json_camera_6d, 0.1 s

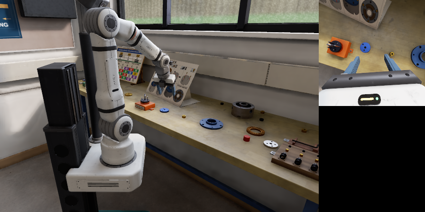R 43 -77 1169, 16 68 71, 92 15 -35, 74. Base. Camera 1357, 1 -93 -36
{"arm": {"position": [0.043, -0.077, 1.169], "rotation": [0.349, -0.714, 0.607, 0.923, 0.150, -0.355], "gripper": 0.074}, "base": [0.000, 0.000, 0.000]}

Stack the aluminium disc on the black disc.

{"arm": {"position": [0.095, -0.062, 1.135], "rotation": [0.276, -0.713, 0.644, 0.953, 0.116, -0.280], "gripper": 0.074}, "base": [0.000, 0.000, 0.000]}
